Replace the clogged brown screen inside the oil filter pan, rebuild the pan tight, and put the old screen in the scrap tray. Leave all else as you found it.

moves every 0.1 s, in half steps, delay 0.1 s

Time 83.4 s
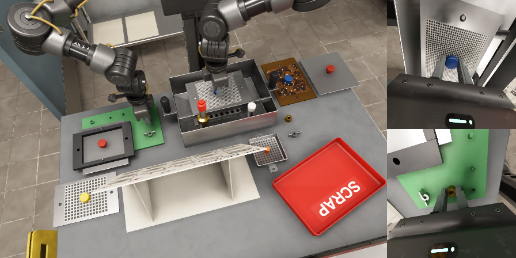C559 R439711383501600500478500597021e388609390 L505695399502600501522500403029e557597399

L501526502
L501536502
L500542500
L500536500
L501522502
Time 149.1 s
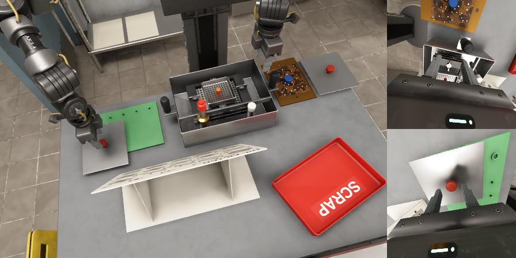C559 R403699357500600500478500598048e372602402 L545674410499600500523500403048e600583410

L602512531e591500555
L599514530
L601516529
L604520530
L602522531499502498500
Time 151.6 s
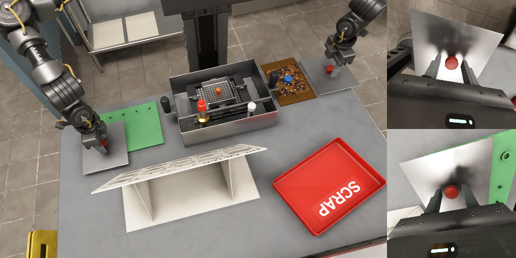C559 R403707357500600500478500598048e372609401 L612710430500600500522500403048e654612462

R500500500500500500460 L500500500500500500460
R500500500500500500460 L500500500500500500460
R500500500500500500460 L500500500500500500466
R500500500500500500469
hold
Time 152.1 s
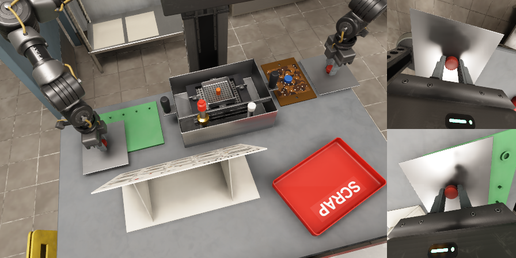C559 R403707357500600500478500598029e372609401 L612710429500600500522500403029e654612462

R500496500 L500496500
R500478500 L499478498
R503452501 L495452498
R510424508 L483424492
R520406520 L470408487
R536406530e497448512 L453406478e479438459
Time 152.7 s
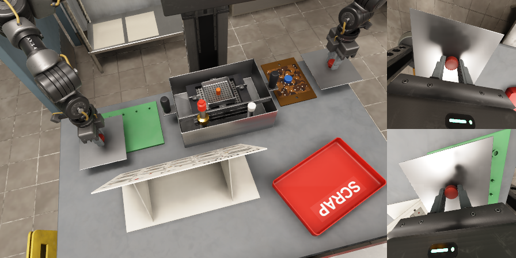C559 R405696358500600500478500598029e371605403 L610698428500600500522500403029e654608462

R550414539e506438508 L438414469e463422438
R564428545e514442502 L427426465e448416425
R571442551e523446496 L420436464e441426423
R579452554e533446490 L415444462e435438424
R584458554e538454483 L410452462e429448427
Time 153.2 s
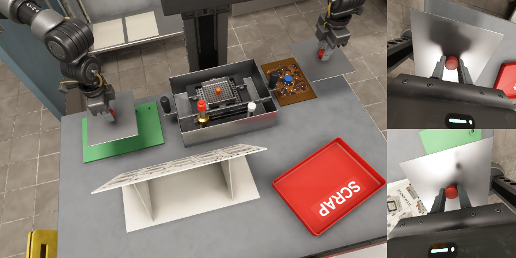C559 R420677369500600499478500598029e373591404 L591678419500600500523500403029e644589446

R590464554e547462477 L408458462e423454427
R594470552e557466470 L404460462e419456432
R595478549e566468466 L403464465e417462437
R598480548e576468464 L399468467e413466443
R597480544e583470465 L401472470e411472448
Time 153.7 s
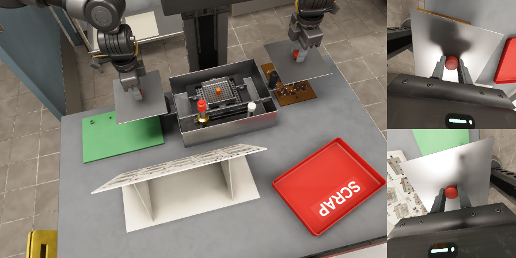C559 R444669382500600500478500598029e386580398 L566668410500600500522500403029e623577427

R602480542e591470468 L398474474e408476452
R602484537e596474470 L398482478e406482457
R603488533e602478474 L396490483e405488460
R600498527e605488475 L397502490e403500460
R598514524e605504475 L400520497e406514461
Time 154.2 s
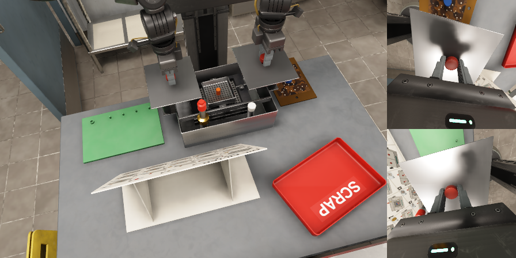C559 R471665392500600500478500598029e411573389 L539663403500600500522500403029e597571414

R575544516e589530473 L424552502e423538460
R548568509e564550471 L453576504e448556462
R524570505e538552476 L479574503e472556471
R507556501 L495558502e487544482
R500528500 L501528502e499524492
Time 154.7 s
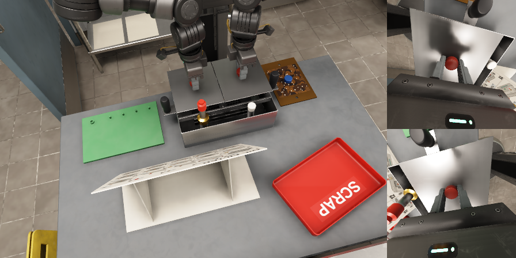C559 R485679395500600500478500598029e432581382 L524679403500600500522500403029e579581404

L502508504e501506497
hold
hold
R498502501 L500500500
R498504501 L500504500
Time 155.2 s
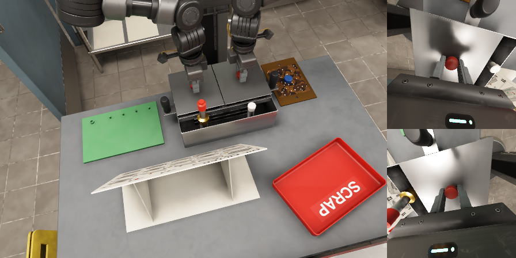C559 R485682395500600500478500598029e433584381 L524682404500600500522500403029e578584403

R498508501 L499508503
R499512503 L499510503
R499514503 L501512502
R500512500 L501512502
hold
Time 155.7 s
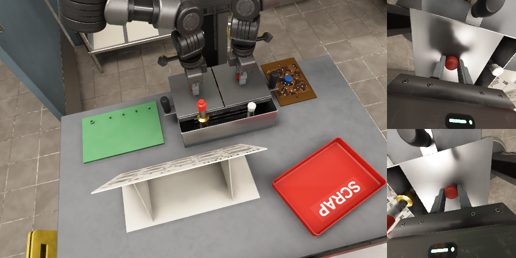C559 R485685395500600500478500598029e433587380 L524685404500600500522500403029e578587402

L500502500
R501502502
hold
R500504500500500500519 L500504500500500500519
R500504500
hold
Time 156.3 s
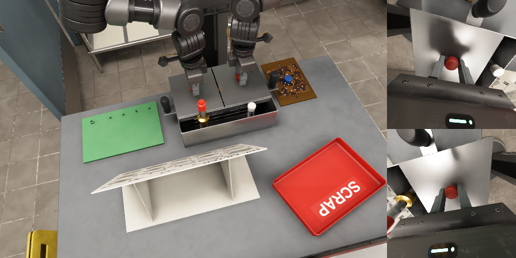C559 R485685395500600500478500598030e433587380 L524685404500600500522500403040e578587402

hold
R500496500 L500496500
R501480502 L500478500
R498462501 L503460503
R484442498 L516452517501500497500
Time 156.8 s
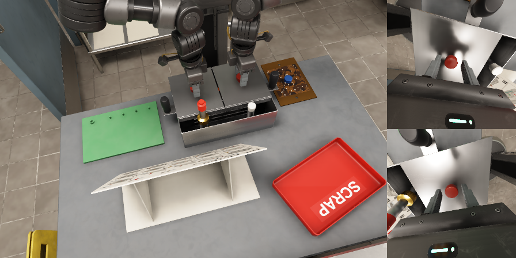C559 R485683395500600500478500598048e433586380 L524683404500600500522500403048e578586403

R466430493 L532454532503500492497
R441438487 L556476547505500487500
R425454484e411466531 L572502557505500482497e518482510
R414466480e406476534 L586520555504498480500e519496507
R416474479e407486533 L593528550504498480500e523508503
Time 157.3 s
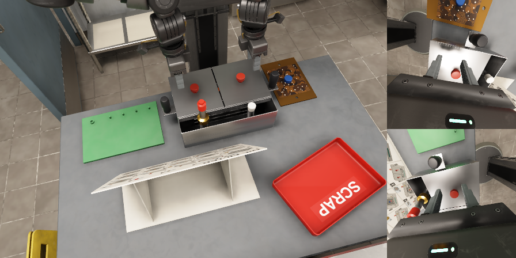C559 R471668392500600500478500598048e418576386 L537677414510599502522500403045e583578406

R432482485 L595530540504500480500e526516499
R454486490 L597530531504500480500e523506503
R478492495 L600536523507500481500e521506504
L595544512505500482500e523524498
L576562503502500486500
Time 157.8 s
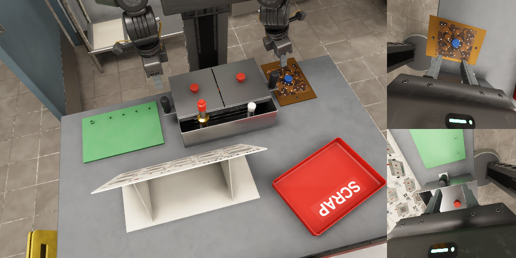C559 R458664389500600500478500598048e401574393 L563686423527596507523500403045e590580407

L554576498502500490500
R499500498 L530570498501500493500
L509552500
L500526500
L498508501
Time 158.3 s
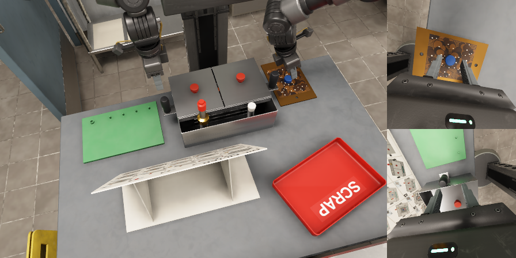C559 R458665389500600500478500598048e401573393 L573702423533594508523500403045e593597403

hold
hold
L500520500
L500540500
L500542500
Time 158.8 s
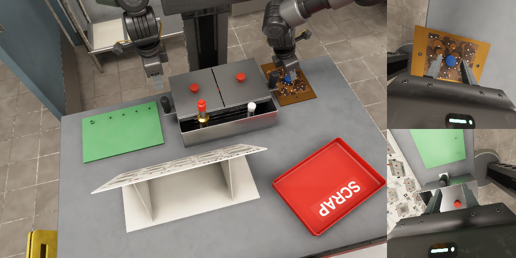C559 R458665389500600500478500598048e401573393 L573705423533594508523500403045e593599403

L500534500
L500520500
hold
hold
L500500500500498500460
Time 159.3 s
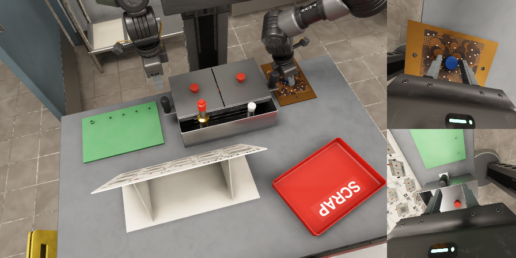C559 R458664389500600500478500598048e401573393 L573711423533594508523500403045e593607402

L500500500500498500460
L500500500500500500460
hold
L500496500
L503476497500502500500
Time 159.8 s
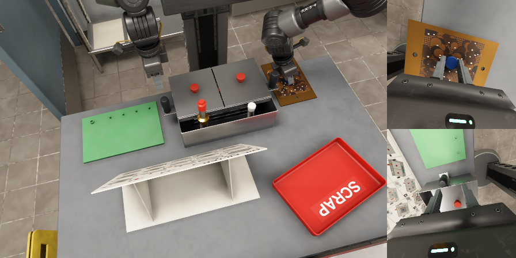C559 R458665389500600500478500598048e401574393 L573711423533594508524500403028e593607402

L507454486500506500500e510450508
L518444452500518500500e521434517
L527444420500528500500e530434524
L531460398500534500500e534454522
L531480389498538501500e527474516
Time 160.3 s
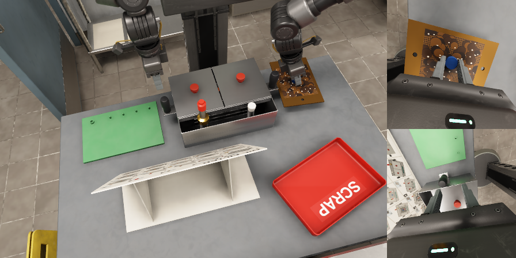C559 R458664389500600500478500598048e401574393 L578700411534594503508501400028e597595405

L529492386497540499500e515488509
L523498386497538499500e503496503
L517500383497538499500e499506498
L515500383497538499500e505526496
L511500383497540499500e501532493
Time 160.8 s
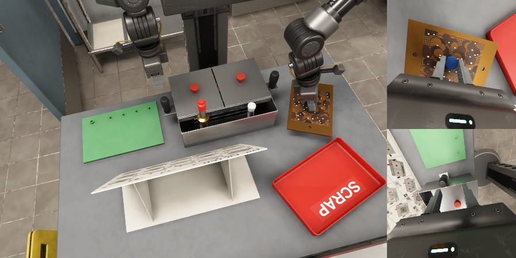C559 R458664389500600500478500598048e401574393 L584699380533594491473500404028e601592407

L509502384498540501500e496534491
L504502382498540501500e491540489
L500500384497538499500e483544486
L498502384497538499500e469548481
L496502383497540499500
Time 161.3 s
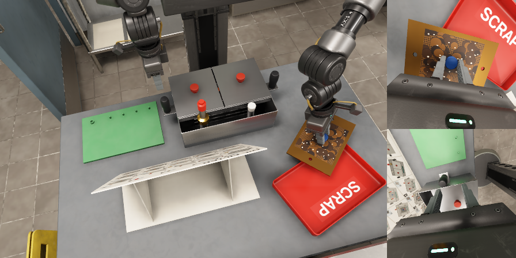C559 R458664389500600500478500598048e401574393 L586699349527594481440501420028e599602405

L494504384497540499500
L490502386497538499500
L490500406497530499500
L491498432497522499500
L492498464497514499500
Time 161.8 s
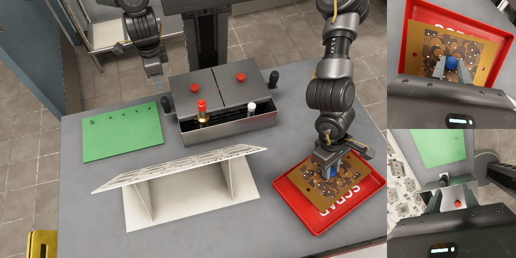C559 R458665389500600500478500598048e401573393 L585700321519594473418500443028e581613399

hold
L499498498
hold
hold
hold
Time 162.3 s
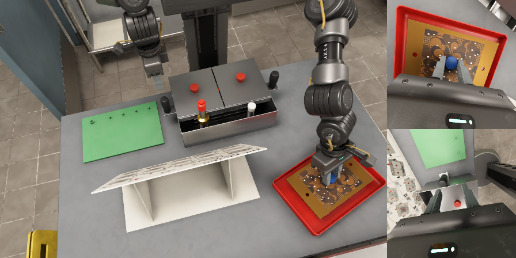C559 R458664389500600500478500598048e401573393 L584701318518594471415500447028e575617398

hold
R499498503
hold
L498496501
hold
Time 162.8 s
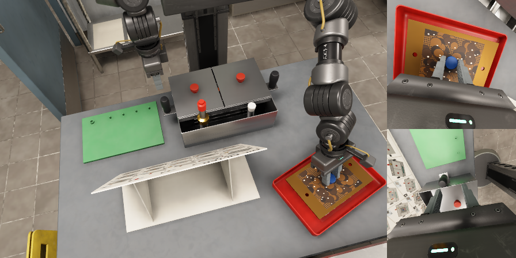C559 R458664389500600500478500598048e401573393 L584701318518594471415500447028e575617398

hold
hold
L502508504
L504522505500498500500
L504536505
L501538502
